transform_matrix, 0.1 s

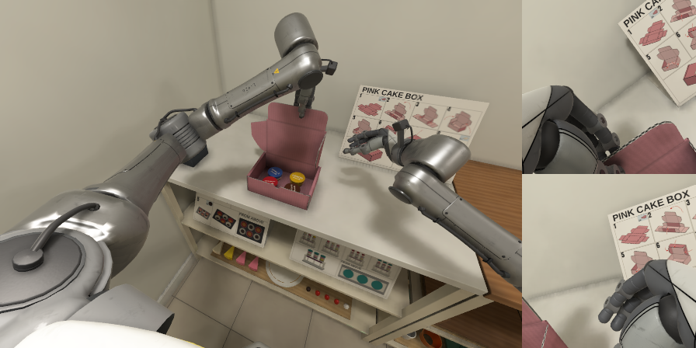R 706 -2 1068, 16 80 -59, 98 -19 0, 33, tips 15 26 134, 25 75 135, 6 76 135, -11 75 131. L 728 163 1136, 0 0 -100, -100 0 0, 2, tips 17 -40 134, 26 -58 135, 6 -58 135, -11 -57 131. Base. Head 25 43. Camera 133 34 1433, 66 30 -69, 42 -91 0
right matrix: 0.113 0.981 0.155 0.706 0.575 -0.192 0.795 -0.002 0.810 -0.001 -0.586 1.068; gripper: 0.033; thumb: 0.015 0.026 0.134; index: 0.025 0.075 0.135; middle: 0.006 0.076 0.135; ring: -0.011 0.075 0.131
left matrix: 0.002 -1.000 -0.002 0.728 -1.000 -0.002 0.003 0.163 -0.003 0.002 -1.000 1.136; gripper: 0.002; thumb: 0.017 -0.040 0.134; index: 0.026 -0.058 0.135; middle: 0.006 -0.058 0.135; ring: -0.011 -0.057 0.131
base: 0.000 0.000 0.000
head: 0.428 0.754

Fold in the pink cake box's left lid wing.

right matrix: 0.096 0.988 0.120 0.703 0.631 -0.154 0.760 -0.004 0.770 0.002 -0.639 1.096; gripper: 0.029; thumb: 0.015 0.028 0.134; index: 0.025 0.073 0.135; middle: 0.006 0.073 0.135; ring: -0.011 0.073 0.131
left matrix: 0.007 -1.000 0.000 0.727 -1.000 -0.007 -0.001 0.164 0.001 0.000 -1.000 1.153; gripper: 0.010; thumb: 0.016 -0.035 0.134; index: 0.026 -0.064 0.135; middle: 0.006 -0.064 0.135; ring: -0.011 -0.064 0.131
head: 0.426 0.755
